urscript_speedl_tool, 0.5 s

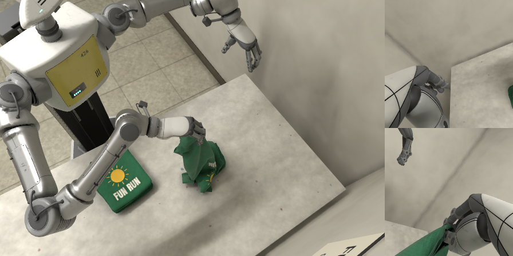R 43 817 399, 57 82 -1, 82 -57 -1, 0, tips 20 54 129, 27 65 136, 6 59 134, -11 55 131. L 187 759 680, 0 100 0, -81 0 59, 104, tips 9 10 133, 25 -112 135, 7 -113 135, -11 -113 131. Base. Camera 1165, 3 89 46, 100 -3 0

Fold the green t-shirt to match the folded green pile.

speedl(in_tool([0.001, 0.052, -0.074, 0.00, 0.00, 0.00]), a=5) # right
rq_move(255) # right
set_thumb([0.000, 0.000, 0.000]) # right
set_index([0.000, 0.000, 0.000]) # right
set_middle([0.000, 0.000, 0.000]) # right
set_ring([0.000, 0.000, 0.000]) # right
speedl(in_tool([0.000, 0.001, -0.090, 0.00, 0.00, 0.00]), a=5) # left
rq_move(0) # left
set_thumb([0.000, 0.000, 0.000]) # left
set_index([0.000, 0.000, 0.000]) # left
set_middle([0.000, 0.000, 0.000]) # left
set_ring([0.000, 0.000, 0.000]) # left
set_base([0.000, 0.000, 0.000])
